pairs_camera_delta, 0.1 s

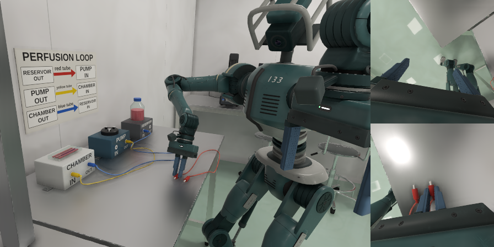R -29 194 911, -21 97 -7, -90 -17 40, 12. L 193 81 337, -5 96 28, -39 -27 88, 110. Base. Camera 454, 5 -96 -27

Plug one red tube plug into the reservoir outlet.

R: position x=+0 y=-11 z=-2 rotation rx=-0.1 ry=+2.6 rz=+0.8 grip=-12 | base forward=+0 left=+0 turn_left=+0.0
